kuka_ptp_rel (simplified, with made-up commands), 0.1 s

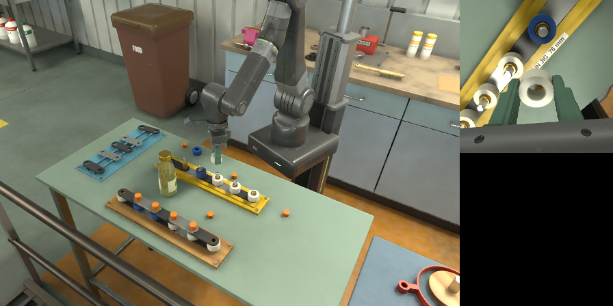R joints -11 26 107 0 48 37, 439 8 965, 0 1 -100, -45 -89 0, 34. Torso joints 478. Base. Camera 1015 736 1689, -52 -60 -61, -77 64 3

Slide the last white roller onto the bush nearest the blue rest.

PTP_REL {A1 3.30, A2 1.21, A3 -1.99, A4 0.00, A5 0.77, A6 -3.30}
GRIP(0.0)
